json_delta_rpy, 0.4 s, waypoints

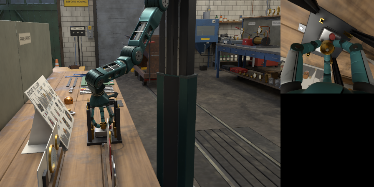R 486 0 72, -8 7 -99, 67 74 0, 35, tips 0 -26 152, 22 13 152, -22 13 152. Base. Camera 1306 969 517, -73 -65 -23, -66 75 -1

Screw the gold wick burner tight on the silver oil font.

{"arm": {"position": {"x": -0.2, "y": 0.1, "z": 0.8}, "rotation": {"roll": 0.1, "pitch": 0.0, "yaw": 2.1}, "grip": 0.13, "thumb": {"thumb_x": 0.0, "thumb_y": 2.0, "thumb_z": -1.0}, "index": {"index_x": -2.0, "index_y": -2.0, "index_z": -1.0}, "middle": {"middle_x": 2.0, "middle_y": -1.0, "middle_z": -1.0}}}
